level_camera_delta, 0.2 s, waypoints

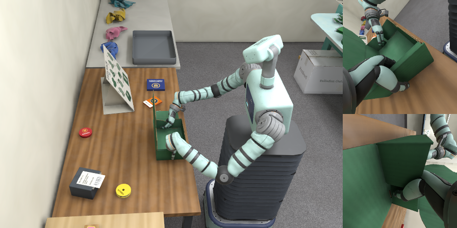R 6 1268 1376, -66 74 -7, 8 -2 -100, 0, tips 13 34 104, 17 45 105, 3 45 104. L 58 1264 1144, 2 99 -12, 18 -13 -98, 28, tips 13 -19 104, 18 -60 105, 3 -59 105. Base. Camera 1292, 3 65 76, 100 -4 0

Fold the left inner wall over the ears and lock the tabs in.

R500503500500500500500t502511496i500492497m500497499 L499500497500500500477t502479493i500513496m500504497 B500500500
